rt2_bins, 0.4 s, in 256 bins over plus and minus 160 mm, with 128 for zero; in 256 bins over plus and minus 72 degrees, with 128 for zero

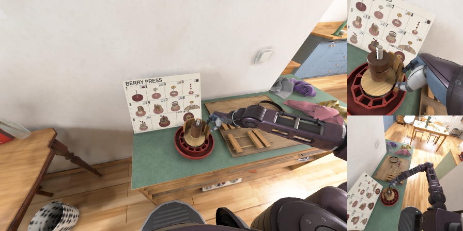R 430 -253 935, 1 38 -92, 100 -1 0, 18, tips 13 18 105, 13 59 106, 6 37 53, -8 36 47, -18 35 43. Base. Camera 128 -18 1380, 67 -13 -73, -19 -98 0

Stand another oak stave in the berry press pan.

0 128 128 132 128 128 128 195 128 128 128 128 128 128 128 128 128 128 128 128 128 128 128 128 128 128
